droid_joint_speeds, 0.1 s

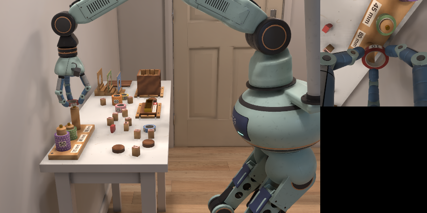R joints 2 47 62 0 62 7, 624 -29 136, 0 -1 -100, 99 -16 0, 39, tips 0 -25 146, 25 14 146, -24 14 146. Torso joints 265. Camera 489 1165 501, -12 -94 -32, -99 14 -2

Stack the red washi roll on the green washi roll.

[-0.17, 0.21, -0.13, -0.03, -0.08, 0.18, 0.83, 0.000, 0.000, 0.000, 0.000, 0.000, 0.000, 0.000, 0.000, 0.000, 0.000]
